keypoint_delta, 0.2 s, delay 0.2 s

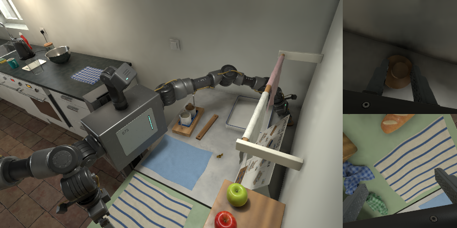R -331 694 301, 0 100 0, -57 0 82, 110. L 603 984 950, 51 82 -26, -45 -1 -89, 36. Base. Camera 1026, -10 66 75, 99 14 0

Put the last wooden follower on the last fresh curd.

R500500500 L500500500505499511495499490
